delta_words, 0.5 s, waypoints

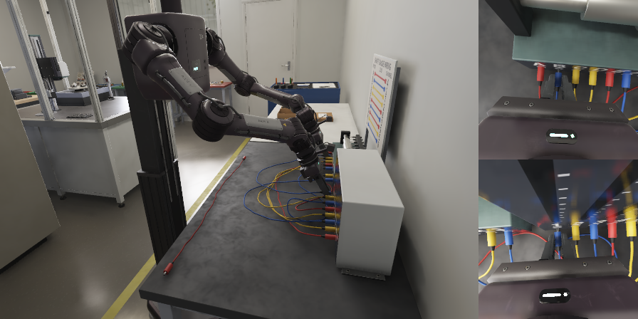R 285 503 871, 46 88 -14, -27 -1 -96, 12. L 384 501 1210, 48 87 -13, -28 1 -96, 13. Base. Camera 551, -2 39 92, 100 5 0

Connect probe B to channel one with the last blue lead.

R right 18 up 1 near 6 tipaway 0 close 12 L right 18 up 1 near 5 tipaway 0 close 13 B499500500
